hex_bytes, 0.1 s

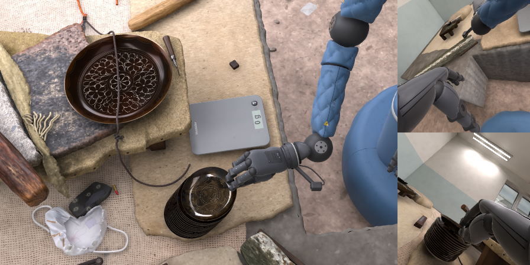R -12 1298 601, -75 62 -21, -60 -78 -17, 0, tips 16 43 122, 24 54 125, 6 55 124, -13 40 61. L 419 1309 676, 4 100 6, 63 -7 77, 96, tips 17 13 122, 29 -106 123, 6 -107 125, -18 -107 121. Camera 1420, -7 86 50, 100 8 0

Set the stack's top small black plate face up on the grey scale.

8028377C9752800801FFF8008008008008008008008008008008077ED800800800800800800000800800800800800800800800800800800800
